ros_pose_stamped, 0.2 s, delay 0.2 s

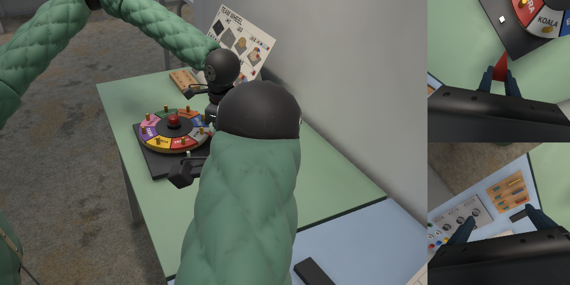R 598 -268 287, 0 0 -100, 11 99 0, 110. L 699 205 119, 0 0 -100, 63 78 0, 25. Base. Camera 474 -559 706, 21 77 -60, 96 -26 -1
right_pose: {position: {x: 0.5979, y: -0.2680, z: 0.2871}, orientation: {x: -0.055, y: -0.998, z: -0.001, w: 0.001}}
right_gripper: {position: 0.1100}
left_pose: {position: {x: 0.6987, y: 0.2050, z: 0.1190}, orientation: {x: 0.333, y: 0.943, z: -0.001, w: 0.001}}
left_gripper: {position: 0.0250}
base: {forward: 0.0000, left: 0.0000, turn_left: 0.000}

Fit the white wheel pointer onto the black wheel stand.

right_pose: {position: {x: 0.5980, y: -0.2672, z: 0.2867}, orientation: {x: -0.055, y: -0.998, z: 0.000, w: 0.001}}
left_pose: {position: {x: 0.6486, y: 0.2345, z: 0.1319}, orientation: {x: 0.586, y: 0.810, z: -0.001, w: 0.001}}
left_gripper: {position: 0.0006}
